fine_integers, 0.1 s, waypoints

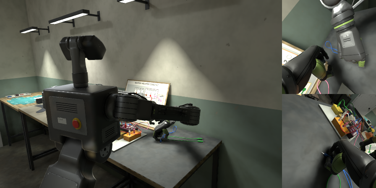R 493 -176 1, 1 -3 -100, -26 97 -3, 1, tips 18 34 106, 19 57 107, 6 43 67, -10 40 60, -21 40 54. L 575 -112 75, 0 0 -100, -67 74 0, 12, tips 17 -28 106, 17 -66 108, 7 -43 74, -10 -40 66, -21 -39 60. Base. Camera -568 -606 564, 86 46 -21, 46 -89 -4
49297,-17640,76,-4065,31123,-488,88,1779,3428,10578,1908,5686,10744,627,4346,6735,-961,4016,5994,-2069,3988,5431,57499,-11162,7520,11318,-29300,-67,1202,1698,-2775,10642,1727,-6631,10798,663,-4322,7362,-996,-4029,6587,-2114,-3883,5981,0,0,0

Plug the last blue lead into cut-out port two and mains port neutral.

49251,-17298,-291,-4083,31186,-15,0,1793,4017,10286,1992,5090,10440,627,4346,6435,-961,4116,5693,-2061,3990,5280,57503,-11215,7537,11317,-29296,-76,1207,1703,-2726,10675,1695,-6726,10783,664,-4356,7342,-1001,-4040,6544,-2087,-3876,5985,-17,3,4
